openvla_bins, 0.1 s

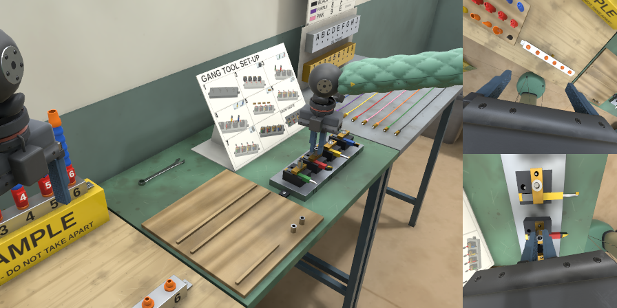R 244 -16 1177, 0 84 54, 86 28 -43, 12. L -258 86 522, 0 85 53, 39 -49 78, 110. Camera 1559, 0 -85 -53

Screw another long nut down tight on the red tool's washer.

128 128 128 128 163 150 0 128 128 128 128 128 128 255
